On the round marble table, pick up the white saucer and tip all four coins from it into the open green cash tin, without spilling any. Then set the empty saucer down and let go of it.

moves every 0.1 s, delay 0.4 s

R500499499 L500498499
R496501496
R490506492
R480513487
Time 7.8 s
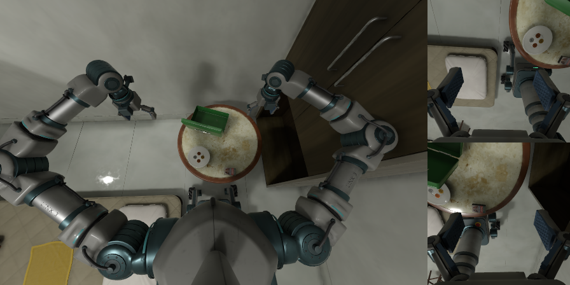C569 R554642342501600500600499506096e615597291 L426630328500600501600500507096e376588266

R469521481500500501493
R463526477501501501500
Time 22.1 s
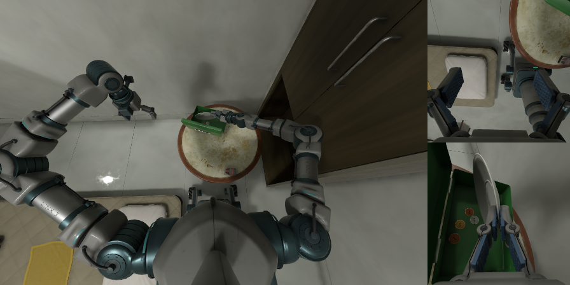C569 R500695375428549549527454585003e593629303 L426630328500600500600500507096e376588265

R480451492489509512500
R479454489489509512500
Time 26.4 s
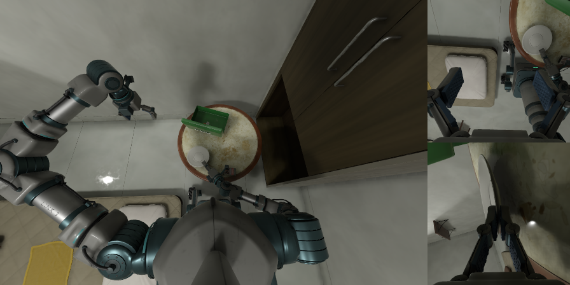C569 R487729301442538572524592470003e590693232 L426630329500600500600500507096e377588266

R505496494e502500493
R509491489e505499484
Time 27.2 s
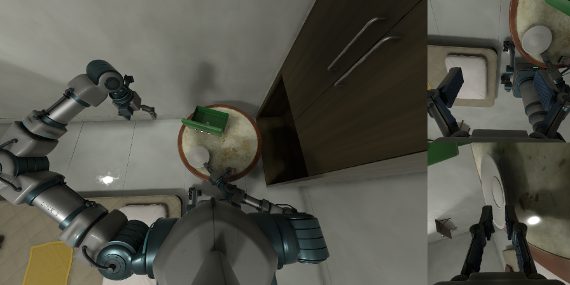C569 R491725296442538572524592470018e594692226 L426630329500600500600500507096e377588266

R501471498501500500540
R500482499500500500540
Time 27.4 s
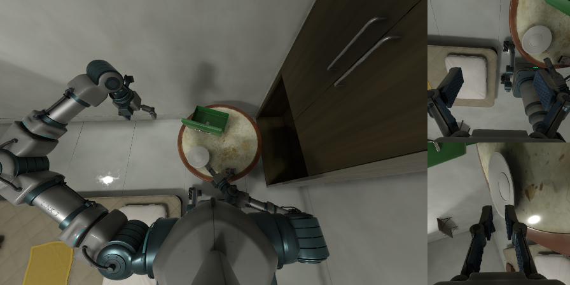C569 R494717292442538572524592470018e599689224 L426630329500600500600500507096e377588267

R500491499500500500526
hold
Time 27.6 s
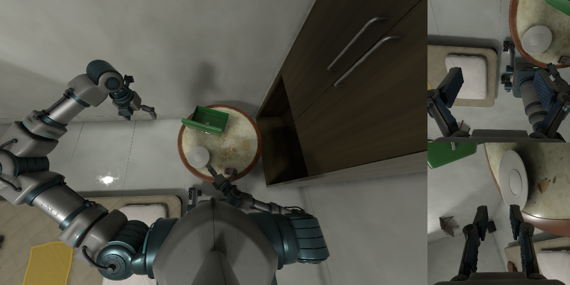C569 R496707290442538572524592470041e602687224 L426630329500600500600500507096e377588267

hold
R501499500
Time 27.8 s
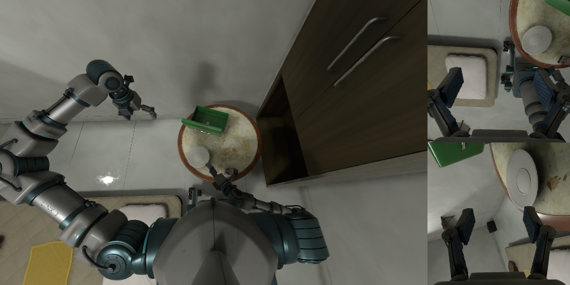C569 R496702290442538572524592470076e603687226 L426630329500600500600500507096e377588267

hold
hold
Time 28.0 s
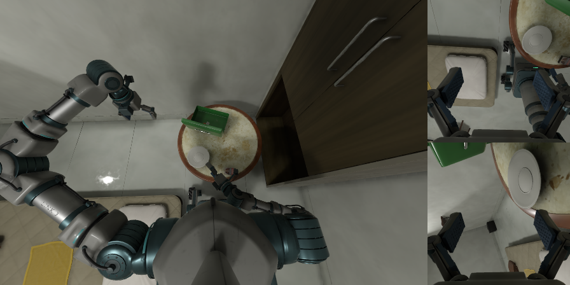C569 R496701289442539572524592470096e603687226 L426630329500600500600500507096e377588267

R501499500
hold
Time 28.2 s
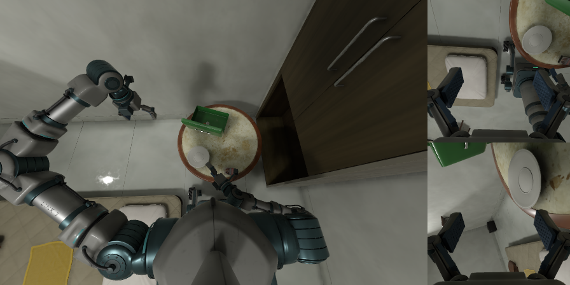C569 R496701289442538572524592470096e603687226 L426630329500600500600500507096e377588267

R501499500
hold
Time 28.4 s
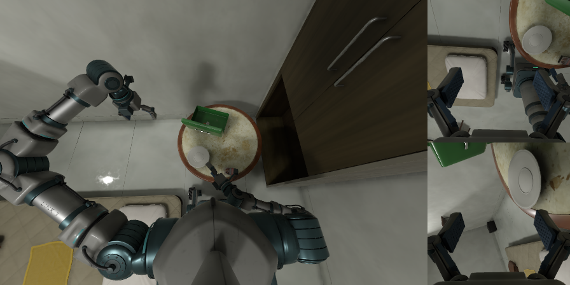C569 R496701290442538572524592470096e603687226 L426630329500600500600500507096e377588267

hold
hold
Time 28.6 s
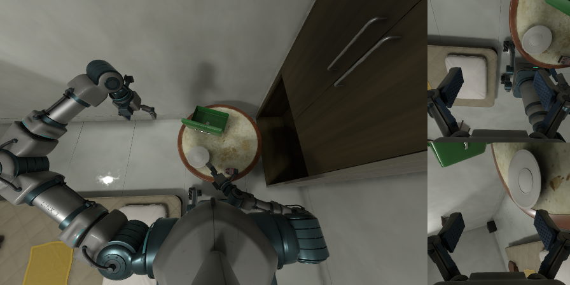C569 R496701290442538572524592470096e603687226 L426630329500600500600500507096e377588267

hold
hold
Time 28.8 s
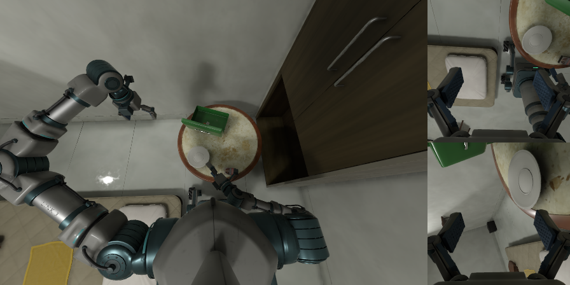C569 R496701290442538572524592470096e603687226 L426630329500600500600500507096e377588267

done
